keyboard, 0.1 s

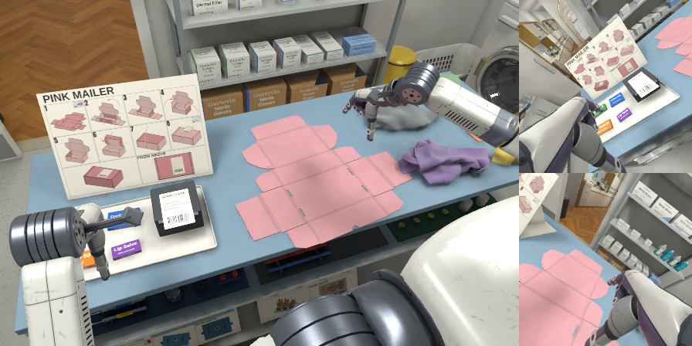R 278 645 784, -11 99 1, -43 -6 90, 72, tips 15 -12 123, 15 106 124, 6 43 74, -10 40 66, -22 39 60. L -289 602 363, 0 100 0, 33 0 -94, 72, tips 15 12 123, 15 -106 124, 6 -44 74, -10 -40 66, -22 -39 60. Base. Camera 833, 1 74 68, 100 -1 0

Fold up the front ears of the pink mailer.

R> d15 f3 s4 k2 e1 l2 x1 L> x1
